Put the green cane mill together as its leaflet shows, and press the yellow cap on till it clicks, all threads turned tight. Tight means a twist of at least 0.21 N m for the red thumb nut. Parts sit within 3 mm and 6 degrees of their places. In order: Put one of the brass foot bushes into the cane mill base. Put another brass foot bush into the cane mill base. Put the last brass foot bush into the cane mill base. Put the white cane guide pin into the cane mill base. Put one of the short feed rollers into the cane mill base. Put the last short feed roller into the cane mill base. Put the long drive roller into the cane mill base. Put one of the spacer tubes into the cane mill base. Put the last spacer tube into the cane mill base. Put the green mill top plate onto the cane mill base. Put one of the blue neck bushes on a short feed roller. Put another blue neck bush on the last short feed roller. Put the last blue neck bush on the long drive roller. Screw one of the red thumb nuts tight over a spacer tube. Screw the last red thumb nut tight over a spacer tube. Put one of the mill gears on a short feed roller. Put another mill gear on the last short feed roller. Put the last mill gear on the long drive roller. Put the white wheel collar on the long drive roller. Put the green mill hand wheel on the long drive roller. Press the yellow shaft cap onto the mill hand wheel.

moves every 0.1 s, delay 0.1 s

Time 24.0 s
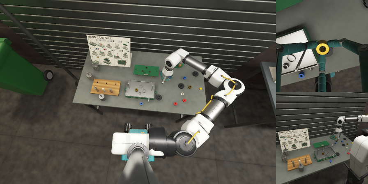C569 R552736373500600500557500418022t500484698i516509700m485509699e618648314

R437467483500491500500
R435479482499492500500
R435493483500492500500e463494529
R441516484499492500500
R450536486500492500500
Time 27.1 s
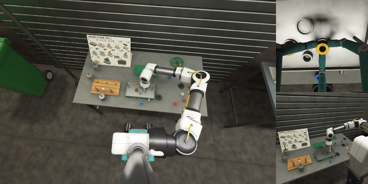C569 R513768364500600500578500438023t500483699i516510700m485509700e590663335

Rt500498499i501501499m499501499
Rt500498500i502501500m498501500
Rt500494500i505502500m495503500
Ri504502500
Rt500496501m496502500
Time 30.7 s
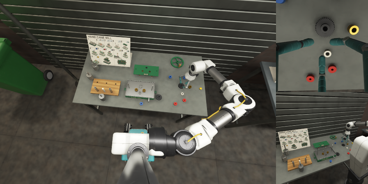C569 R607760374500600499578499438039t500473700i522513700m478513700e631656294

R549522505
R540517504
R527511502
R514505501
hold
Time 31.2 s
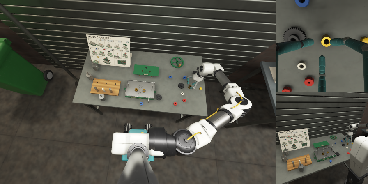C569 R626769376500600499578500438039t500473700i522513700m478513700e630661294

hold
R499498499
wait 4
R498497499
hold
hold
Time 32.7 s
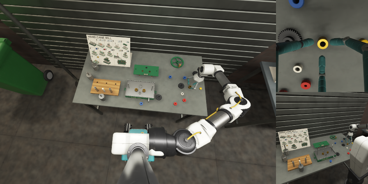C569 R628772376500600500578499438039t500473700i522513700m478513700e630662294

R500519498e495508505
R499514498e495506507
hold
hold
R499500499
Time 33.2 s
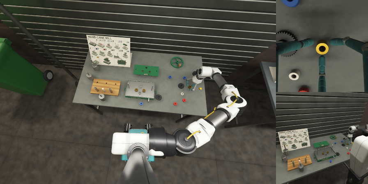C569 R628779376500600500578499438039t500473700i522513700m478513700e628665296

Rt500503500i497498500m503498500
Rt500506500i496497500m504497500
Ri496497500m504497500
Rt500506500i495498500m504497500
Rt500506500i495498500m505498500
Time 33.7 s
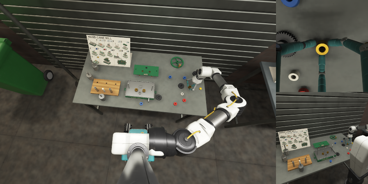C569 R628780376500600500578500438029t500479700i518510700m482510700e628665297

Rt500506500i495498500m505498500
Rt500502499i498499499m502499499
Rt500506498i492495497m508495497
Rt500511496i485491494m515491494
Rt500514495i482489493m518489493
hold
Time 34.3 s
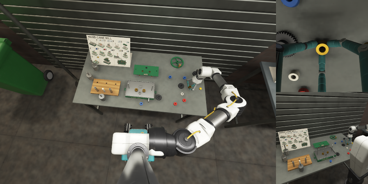C569 R628780376500600500578500438023t500483699i515509699m484509699e628665296

hold
R498488499
R497477499
R494461499
R490450498500500501500
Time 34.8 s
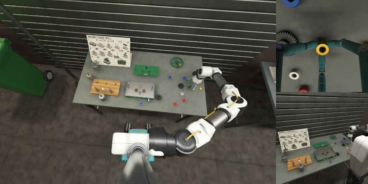C569 R628777376500600500578500438022t500484699i515509699m484509699e629664296

R481442499
R473440498
R462442498
R454447498
R447453498
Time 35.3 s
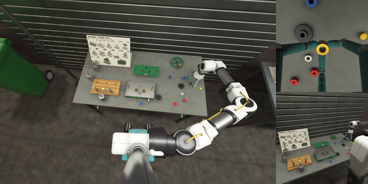C569 R620756376500600501578501438022t500484699i515509699m484509699e632656291

R442460498e495487511
R438466498e493487515
R435471498
R433475498
R432478498t500512496m518490493
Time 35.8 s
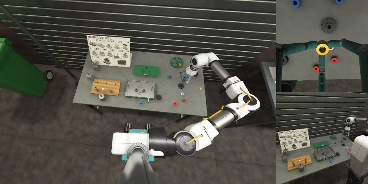C569 R597740376500600500578500438022t500484699i515509699m484509699e630650295

R431482498
R431485498
R430488497e478493530
R430490497
R429492498
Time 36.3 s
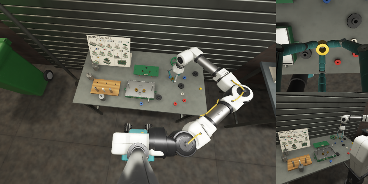C569 R570733376500600500578500438022t500484699i515509699m484509699e623647306

R430494498
R429498498
R430501497
R430506497
R431510497e457504533
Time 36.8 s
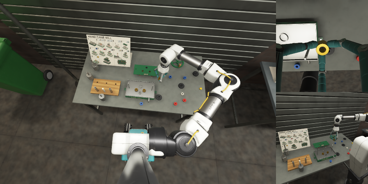C569 R542731376500600500578500438022t500484699i515509699m484509699e610645321

R433518497
R436525498
R443535498501500501500
R450544498
R462550498
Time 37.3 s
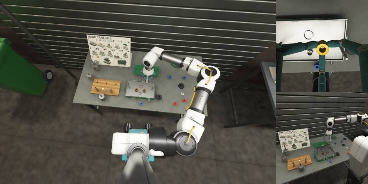C569 R516740376500600500578500438022t500484699i515509699m484509699e592649335

R473552498
R484546498t500511497i482490493m518490493
R492537498
R496523499
hold
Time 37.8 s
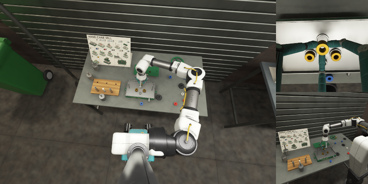C569 R505760375499600500578500438022t500484699i515509699m484509699e582660339

hold
hold
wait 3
R500498499
R500499499
hold
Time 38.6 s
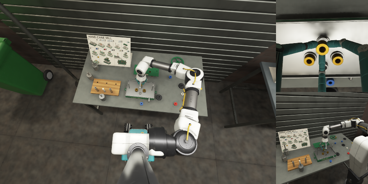C569 R505763376499600500578501438022t500484699i515509699m484509699e582662339

hold
R499503499500500499500
R499507499500500498500
R499511499499500498500
R499512499
R499511499500500499500
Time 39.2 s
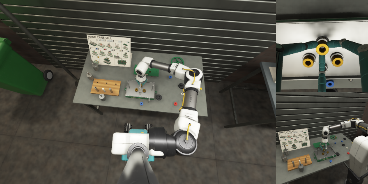C569 R505765376500600500578500438022t500484699i515509699m484509699e580663339

R499508499
R499505499
hold
hold
Rt500509497i486492495m514493495
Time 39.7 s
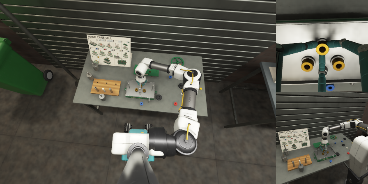C569 R505768376501600500578499438022t500484699i515509699m484509699e579665340

Rt500503499i495497499m505498499
Rt500499500i501500500m499500500
Rt500499500i501501500m499501500
Rt500498500i502501500m498501500
Rt500498500i502502500m499501500
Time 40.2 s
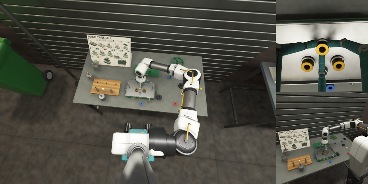C569 R505769376501600500578499438025t500482699i516510699m482510699e579665340

Rt500494500i506503501m496503500
Rt500494500m495503500
Rt500495500i504502500m496502500
hold
R499497499t500503500i497498500m503498500
R499491499t500504500i496497500m504498500
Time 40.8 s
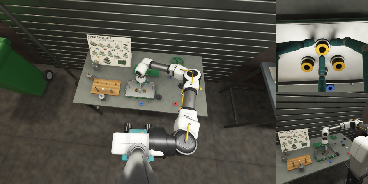C569 R505769376501600500578499438038t500474699i522513699m477513699e579665339

R499481499500499500500t500504500m504498500
R501468497500498500500t500503500i496497499m504498499e507481500
R503458495500497500500t500508498i490494497m510494497
R508449491500496500500t500502499i497498499m503498499
R513445486500496500500t500498501i503502501m498501501
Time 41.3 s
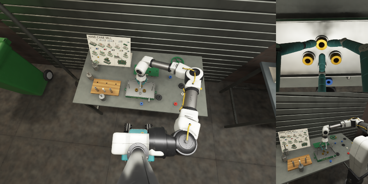C569 R506761375501600500579499439023t500481699i515508698m484509698e581660339

R521446479500496500500
R526450473499495500500t500498501
R531455468499495500500
R534460466499495500500
R535467465499496500500
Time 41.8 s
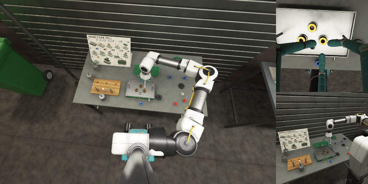C569 R514740367500600500583500444028t500480700i518510699m483510699e594649334

R533473467499496500500
R527485473
R519496480499497500500e523496482
R510502488
R504502494
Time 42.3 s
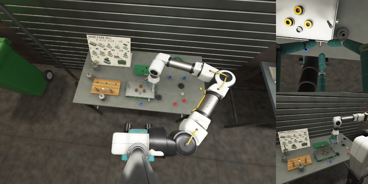C569 R526731355500600500586500449028t500480700i518510699m483510699e608644324

R500501497500500499500
hold
hold
hold
B501502501
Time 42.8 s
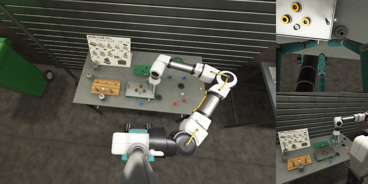C569 R527732354500600500586500449028t500480700i518510699m483510699e609644323

B502510505
B504521510
B506533516
B509544520
B510553524
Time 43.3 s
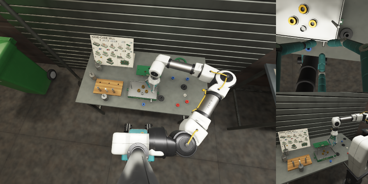C569 R524732354499600500586501449028t500480700i518510699m483510699e602644325

B511559528
B512563531
B513566532
B513567532
B512565532
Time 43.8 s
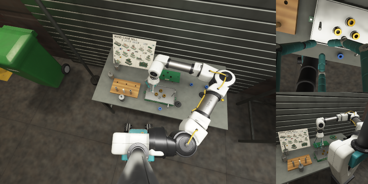C569 R525732354500600500586500449028t500480700i518510699m483510699e605644324

B511562531
B510558528
B510551524
B508542520
B506531516
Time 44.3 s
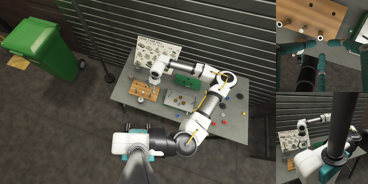C569 R529732354501600500586499449028t500480700i518510699m483510699e611644323

B504520510
B503509505
hold
R504499499
hold
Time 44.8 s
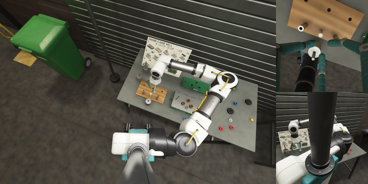C569 R530732354501600500586499449028t500480700i518510699m483510699e613644322

hold
hold
hold
hold
hold
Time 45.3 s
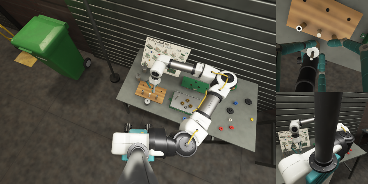C569 R527732354500600500586500449028t500480700i518510699m483510699e609644323

hold
hold
R499493499
R498492498
R496508498
R495532496
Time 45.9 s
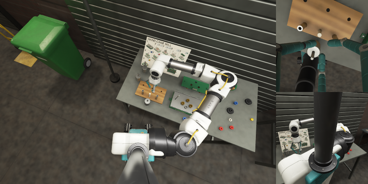C569 R527731354500600500586500449028t500480700i518510699m483510699e609643323

R495552496
R495558497
R496551497
R497540497e497519502
R498524498e500510500
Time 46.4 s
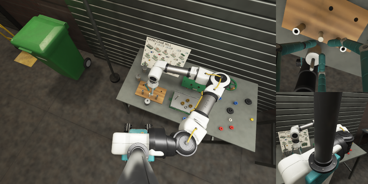C569 R526748353500600499586499449028t500480700i518510699m483510699e606653325

hold
hold
hold
hold
hold
hold
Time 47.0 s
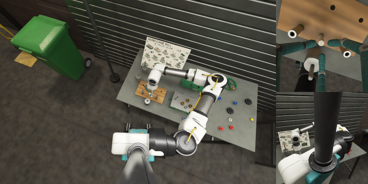C569 R526755353500600500586500449028t500480700i518510699m483510699e606655326

R498499499
hold
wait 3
R498506500
R497513500500501500500
R497519500
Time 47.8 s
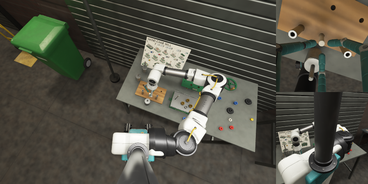C569 R525756353500600500586500449028t500480700i518510699m483510699e605655326

R498521500
R498519500
R499515499
R499509499
hold
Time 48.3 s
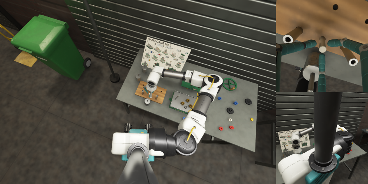C569 R525764353500600500586500448028t500480700i518510699m483510699e604660327

hold
Rt500503500i498499500m502499500
Rt500505500i496498500m504498500
Rt500505500
Rt500505500i496498500m504498500
Rt500505500i496498500m504498500
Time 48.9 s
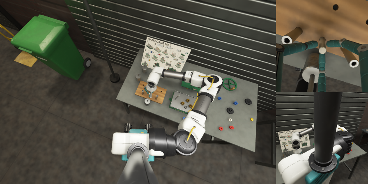C569 R525764353500600500586500448020t500484699i515509699m486508699e604660327

Rt500505500i496498500m504498500
Rt500505500i496497500m504498500
Rt500503498i496497498m504497498
Rt500509496i488493495m512493495
Rt500515494i481489491m519488491
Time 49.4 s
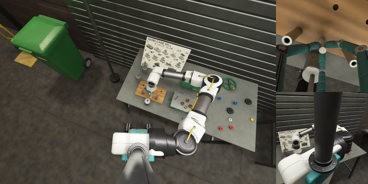C569 R525764353500600500586500448012t500489700i512507700m489507700e604660327

Rt500516494i479488491m520488491
hold
hold
R499489499
R499479499i480489491
R500463499
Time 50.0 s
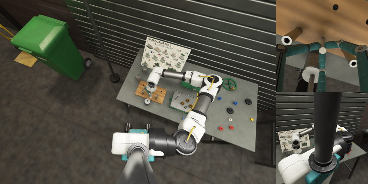C569 R525764353500600500586500448010t500490699i511506699m490506699e604660327

R501452498e511474494
R505442497
R510437495
R518436493
R526439490
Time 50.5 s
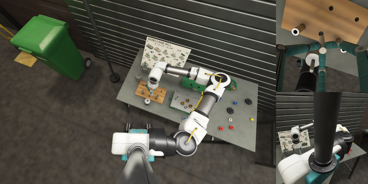C569 R527745353500600500586500448010t500490698i510507699m490506699e608650324

R535444488
R542450486
R549458483e541487451
R553464482e541492446
R557472480e541496440
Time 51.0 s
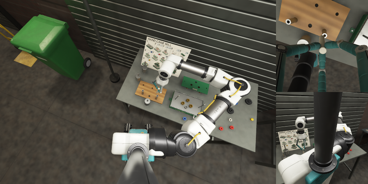C569 R541723348500600501586501448010t500490698i510507699m490506699e621641310

R559478478
R560483477
R561487476
R561492475
R561496473
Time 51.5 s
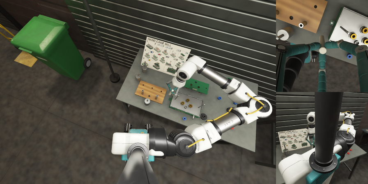C569 R565714340499600500586501448010t500490698i510507699m490506699e635642285

R560502472
R559509472
R556519473
R552528474
R544539478
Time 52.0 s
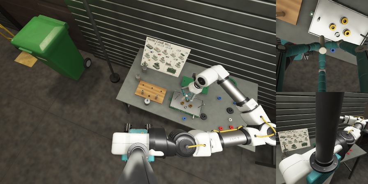C569 R590716329499600500586501448010t500490698i510507699m490506699e641649257

R535548481500500500500t500514495m520488491e497514456
R525554486
R516554491
R508547494
R503537496
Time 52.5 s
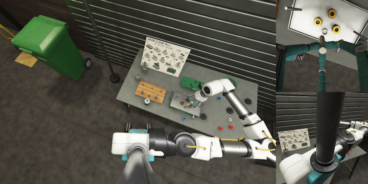C569 R604735322499600500586501448010t500490698i510507699m490506699e641654242

R500522498
hold
hold
hold
hold
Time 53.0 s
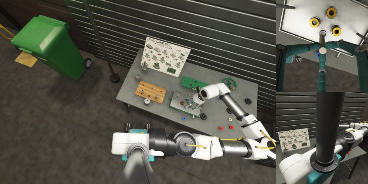C569 R605746321499600500586501448010t500490698i510507699m490506699e641654242

R498500499
R498502501500500499500
R498504502
R499504503500500498500
R499505503
R499505502
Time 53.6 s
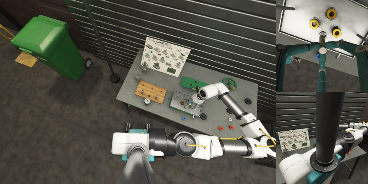C569 R605747322501600500586499449010t500490698i510507699m490506699e641654244

R498506501500500499500
R498506500
R498506499499500499500
R499506499
R499506499500500499500
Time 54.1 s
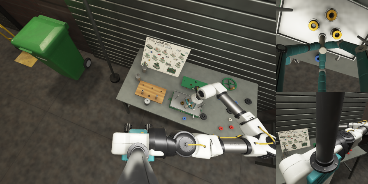C569 R605750323502600499586498448010t500490698i510507699m490506699e641654246

R499506499
R498505499
R498505499
R499504499
hold
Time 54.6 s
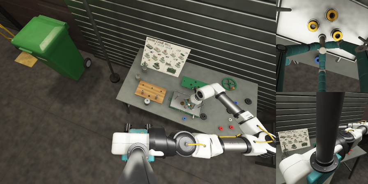C569 R605753323503600499586498448010t500490698i510507699m490506699e641654247

Rt500513496i479489491
hold
R498499499
hold
Rt500510496i484492493m516491493
Rt500503499i495497498m505497498
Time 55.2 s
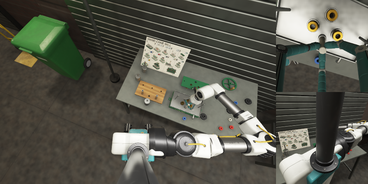C569 R605754323503600499586498448011t500490699i511507699m489506699e641654248

Rt500499500i501500500m499500500
Rt500499500i501501500m499501500
Rt500498500i501501500m499501500
Rt500498500i502501500m498501500
Rt500494500i505503500m495503500
Rt500494500m495502500
Rt500495500i503501500m497501500
Ri501500500m499500500
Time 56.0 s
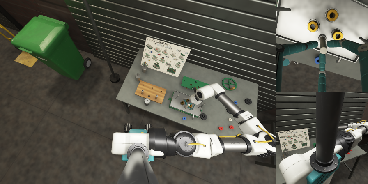C569 R605754323502600499586498448024t500483699i516510699m484510699e641654248

R499497499t500496500i503501500m497501500
R499489499t500491500i507504500m493504500
R498478500t500486500i512507500m488507500
R494464502t500484500i514508500m486509500
R488453505t500487500i512507500m488507500
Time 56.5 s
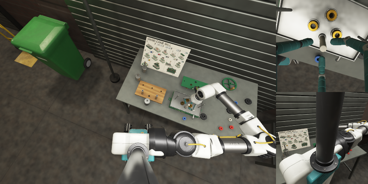C569 R605750323502600500586498448048t500469699i526515699m474515699e641654247

R476449511
R463452518500500501500
R451464523
R442477526
R437489525
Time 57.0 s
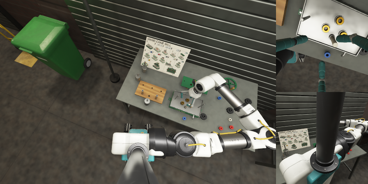C569 R593732330502600500586499448069t500459699i535520699m465520699e641652254

R434497523
R432503519
R431506516
R430509511500500501500
R430510507
